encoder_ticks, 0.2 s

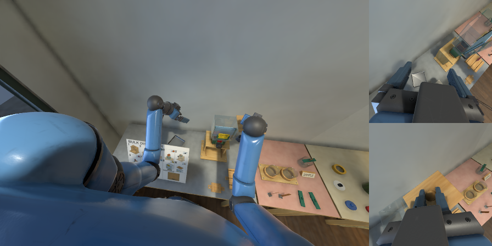R joints -18 18 124 -24 -96 18, 602 -144 470, 74 -18 -64, -23 -97 0, 27. L joints 16 13 123 31 -105 -34, 550 233 404, 53 -37 -77, -58 -82 0, 94. Torso joints 815. Base. Camera 99 28 973, 56 24 -79, 39 -92 0
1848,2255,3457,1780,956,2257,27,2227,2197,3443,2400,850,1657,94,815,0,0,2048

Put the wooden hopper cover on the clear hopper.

1773,2299,3408,1733,922,2312,21,2227,2196,3444,2401,850,1657,94,815,0,0,2048
